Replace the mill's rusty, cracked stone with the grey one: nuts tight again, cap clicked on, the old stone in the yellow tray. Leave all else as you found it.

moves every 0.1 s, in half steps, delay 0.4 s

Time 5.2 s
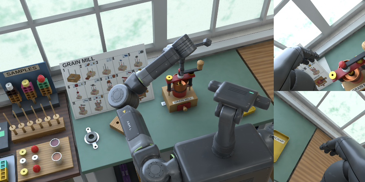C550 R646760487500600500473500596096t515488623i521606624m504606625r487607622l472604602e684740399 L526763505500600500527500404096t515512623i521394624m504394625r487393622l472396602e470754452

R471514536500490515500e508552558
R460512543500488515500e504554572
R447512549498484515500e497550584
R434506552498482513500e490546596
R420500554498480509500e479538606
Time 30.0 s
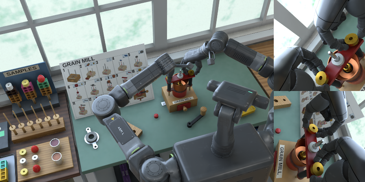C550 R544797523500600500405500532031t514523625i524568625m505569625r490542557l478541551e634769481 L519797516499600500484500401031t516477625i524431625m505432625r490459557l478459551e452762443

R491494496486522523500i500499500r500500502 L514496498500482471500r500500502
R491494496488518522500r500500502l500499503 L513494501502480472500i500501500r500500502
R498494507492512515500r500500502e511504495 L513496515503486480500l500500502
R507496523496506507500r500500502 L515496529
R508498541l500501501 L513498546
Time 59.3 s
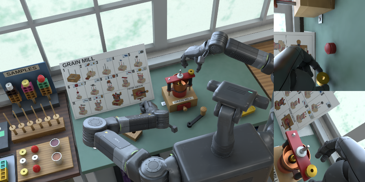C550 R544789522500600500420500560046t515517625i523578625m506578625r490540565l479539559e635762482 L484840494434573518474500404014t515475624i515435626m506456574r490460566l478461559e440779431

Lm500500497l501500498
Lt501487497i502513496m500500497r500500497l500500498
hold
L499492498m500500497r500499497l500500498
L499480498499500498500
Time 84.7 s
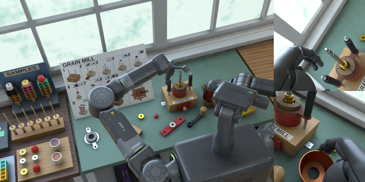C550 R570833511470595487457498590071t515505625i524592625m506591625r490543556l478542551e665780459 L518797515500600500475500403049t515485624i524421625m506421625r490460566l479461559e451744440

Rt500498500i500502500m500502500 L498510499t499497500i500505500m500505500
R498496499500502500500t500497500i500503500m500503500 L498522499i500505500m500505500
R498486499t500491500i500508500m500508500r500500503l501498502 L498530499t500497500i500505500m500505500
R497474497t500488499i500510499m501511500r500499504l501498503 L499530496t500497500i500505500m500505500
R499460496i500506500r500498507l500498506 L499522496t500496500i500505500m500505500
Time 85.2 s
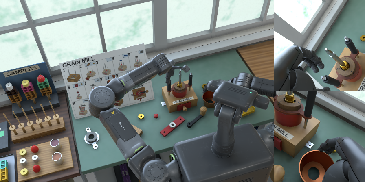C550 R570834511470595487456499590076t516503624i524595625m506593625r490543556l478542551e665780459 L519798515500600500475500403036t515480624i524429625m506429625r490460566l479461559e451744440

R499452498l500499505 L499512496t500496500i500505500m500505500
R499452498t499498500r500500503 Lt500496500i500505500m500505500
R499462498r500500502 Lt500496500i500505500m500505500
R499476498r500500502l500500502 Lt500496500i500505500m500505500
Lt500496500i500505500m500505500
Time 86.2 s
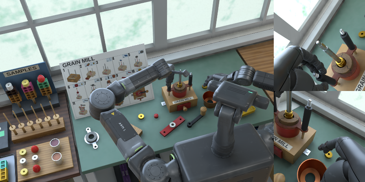C550 R570822512470594487457499590096t515490624i524602625m506604625r490541565l478539559e666776459 L519805516500600500475500403012t515469624i524442626m506442626r490460566l479461559e451748441

Lt501494498i499507498m500506498r500499498l500499498
Lt501490496i498509497m499508497r500500497l501499497
Li498507498m499506498
Lt501489497r500500497l501499498
Li499507498r500500497l501499498
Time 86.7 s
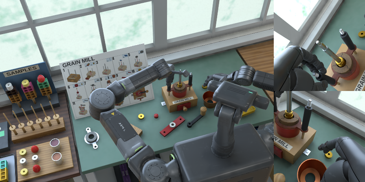C550 R570822511470594487457499590096t515490624i524602625m506604625r490540566l479539559e666776459 L518805515500600500475500403010t515467624i524442626m507441625r490460565l478461559e451748441

Ll500500498
Lr500500497l500500498
R497494497502500499500t500505501i500499500m500497500 L499496498
R495482497503500497500t500511501i500493500m500491500 L499482498r500499497l500499498
R492468500503502495500t500514501i500491500m500488500 L499462496
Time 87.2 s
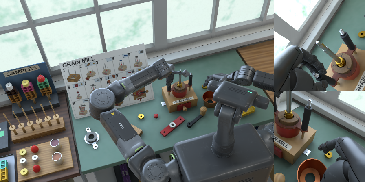C550 R570822511470594487457499590096t515490624i524602625m506604625r490540566l479539559e666776459 L519805515500600500475500403009t515466624i524442626m506442625r490460561l479460555e451748441

R488454501502502493500t500511500i500493499m500488500 L497436497e502466493
R482446501504502491500t500509499i500492499m500488500 L497418497r500499498l500499498
R474438505505502490500t500510499i500490499m500488500e472476531 L499410498
R471436506505504488500t500512500i500489500m500488500 L497418497
R465434510505504488500t500512500i500488500m500488500 L488444493
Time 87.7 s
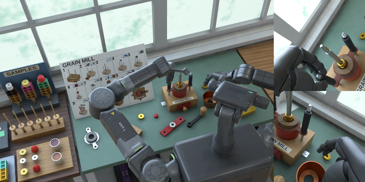C550 R569817512473596489458499591074t515503625i524593626m506593625r490540566l479539559e664775461 L518798515500600500475500403009t515466624i524443626m506442625r490459557l478459552e451745440

R460436512505504488500t500510500i500488500m500490500 L476478488
R456438515504504486500t500502500i500498500m500499500 L457520481498500501500
R453440516504504486500t500498500i500499500m500499500 L445552476
R453448516505504488500t500502500i500497500m500498500 L438580474e449540469
R453456516505502490500i500496500 L443592475e454546472
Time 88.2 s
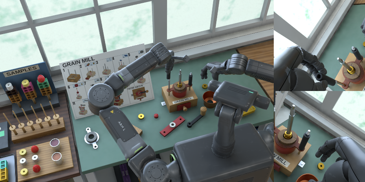C550 R562802515482598493460499592041t515519624i524576625m506574625r490540566l479539559e655769470 L516783515500600500475500403009t515466624i524443626m506443625r490458556l478458551e451738438

R458468514505502490500t500501500i500499500m500498500 L450602477e459548472
R462482513504502491500t500502500i500499500m500499500 L457608479e466550476
R468498511502502493500t500506499i500497499m500497499r500501499l500500499 L466608485
R475512507503502495500t500501500i500499500m500499500r500501500l500500501 L478602490
R483524505503502495500m500501500 L490586493
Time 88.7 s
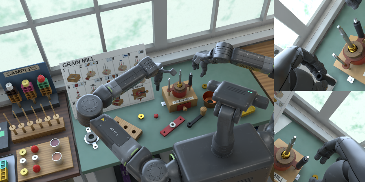C550 R551790519492600497463499593036t515521624i524572625m506572625r490540566l479539559e639763480 L502802509500600500475499403009t515466624i524443626m506443625r490458556l478458551e439747431

R487526504503502495500i500501501r500500501l500500501 L497560497
R492528502503502495500 L499530498
R496526499503502495500 L501510498
R499516498
hold
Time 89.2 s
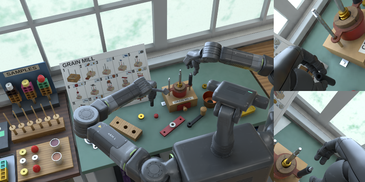C550 R545793522498600499464500593034t515523624i524572625m506571625r490541566l479539560e631762483 L497826507500600499475499403009t515466624i524443626m506443625r490458556l478458551e436760429

R499498498
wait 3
R501498498
L502496499
hold
R501498498
hold
hold
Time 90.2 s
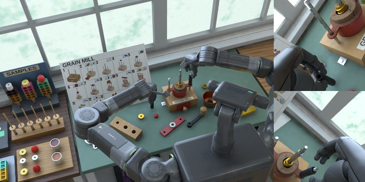C550 R544797522500600500465500594034t515522624i524572626m506572625r490540566l479539560e630764483 L497828507500600500475499403009t515466624i524443626m506443625r490458556l478458551e436760429

L499506498503502495500
L498512499504502493500
L498516499
L499512498
Lt500489496i498508497m500504499r500499500
L501502498
hold
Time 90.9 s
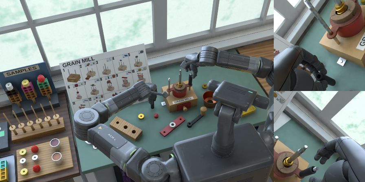C550 R544797522500600500465500594034t515522624i524572626m506572625r490540566l479539560e630764483 L497829507503600501474502403009t515466624i524443626m506443625r490458556l478458551e435763428

hold
R502510499t500505500i500493500m500495500 L499500498500498500500t501494499i499503499m500502499
R502522499 Lt501500500i500499500m500499500
R502532499499500498500t500505500i500493499m500495500 Lt500501500
R500532500t500504500i500493499m500495500e502510499 Lt500501500i500498500m500498500
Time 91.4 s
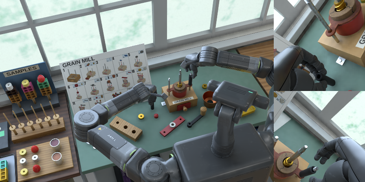C550 R544797522500600500465500594034t515522624i524572626m506572625r490540566l479539560e630764483 L497831507503600501474502403009t514466624i524443625m506442625r490457556l478458551e435763428

R499522498t500504500i500494500m500495500 Lt500502500i500498500m500498500e501494502
R501510498t500504500m500495500 L501496498500502500500t500503500i500497500m500497500
R501502498t500504500i500495500m500495500 L501484498t500508500i500489500m500491500r500501504l500501503
Rt500504500i500494500m500495500 L502470499t501506500i500491500
Rt500504500i500499500m500495500 L499456498r500502507l501502506
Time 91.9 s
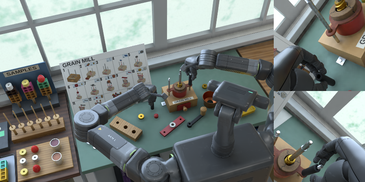C550 R545804523501600500465500594020t515528624i524562625m506565625r490540566l479539560e630767483 L497831507503600501475502403012t514468624i524441626m506441625r490457556l478458551e435763428

Rt500501500i500498500m500499500 L499448498l500501503
Rt500505498i499496498m500498498r500500499l500500499 L500448500r500500504
Rt501509497i499494498m500497498r500500497l501500497 L502458499r500500502l500500502
Rm500496498 L501474498r500500502
Rr500500497
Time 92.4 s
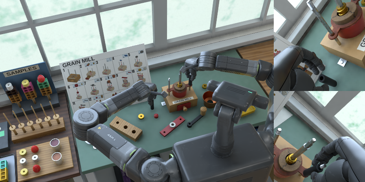C550 R544805523500600500465500594011t515532625i524558626m506559626r490540566l479539560e630767483 L497825507503600501475502403029t515475624i524431626m506432625r490459562l478460555e435759427

Rt501507498r500500497l501500497 Lr500500501l501500502
hold
Rr500500497
Rr500500497l500500498 Lt500501500i500498500
Lt500508502i499489502m500509494
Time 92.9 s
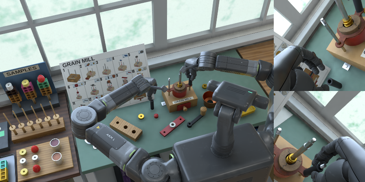C550 R545805523500600500465500594009t515534624i524557626m506559625r490540563l479539557e630767483 L497818507503600501475502403029t515476624i524431626m506432625r490460565l478460558e435757427

Rr499501497l500500498 Lt500521502i497476502m499522477
Lt500531500i493470499m500523462
Lt500528497i493475496m499513461
Rr500501499l500501499 Li494487496m500505475
Lt500508498i497495498m501502490
